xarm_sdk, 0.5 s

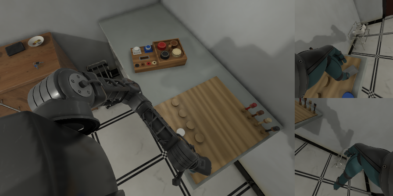R 368 -465 928, 0 0 -100, 100 0 0, 96, tips 15 -12 123, 21 106 124, 4 106 125, -13 107 122. L 372 -28 840, 0 -1 -100, -84 54 -1, 36, tips 15 -21 124, 24 -72 125, 6 -72 125, -10 -40 67. Base. Head 72 64. Camera 179 59 1501, 14 42 -90, 95 -31 0
right.set_servo_cartesian([367.5, -465.3, 928.5, 180.0, 0.0, 90.0])
right.set_gripper_position(850)
right.move_thumb(15.0, -12.1, 123.1)
right.move_index(21.1, 105.7, 124.2)
right.move_middle(4.0, 106.4, 125.3)
right.move_ring(-12.5, 106.7, 121.6)
left.set_servo_cartesian([371.8, -28.4, 840.5, -179.6, -0.2, -122.8])
left.set_gripper_position(317)
left.move_thumb(14.9, -21.4, 124.4)
left.move_index(23.9, -72.4, 125.4)
left.move_middle(6.0, -72.1, 125.0)
left.move_ring(-9.8, -40.2, 66.6)
base.move(0.0, 0.0, 0.0)
head.move(71.9, 64.0)

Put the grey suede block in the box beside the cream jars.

right.set_servo_cartesian([367.5, -465.2, 928.5, 180.0, 0.0, 90.0])
right.move_thumb(14.9, -12.0, 123.1)
right.move_index(21.1, 105.6, 124.3)
right.move_middle(3.9, 106.3, 125.3)
right.move_ring(-12.6, 106.7, 121.6)
left.set_servo_cartesian([374.2, -27.5, 805.6, -180.6, 0.0, -121.8])
left.set_gripper_position(276)
left.move_thumb(15.0, -23.2, 123.9)
left.move_index(23.3, -70.3, 125.8)
left.move_middle(6.1, -69.4, 124.5)
left.move_ring(-9.8, -40.2, 65.5)
base.move(0.2, 0.0, 0.0)
head.move(71.8, 64.0)
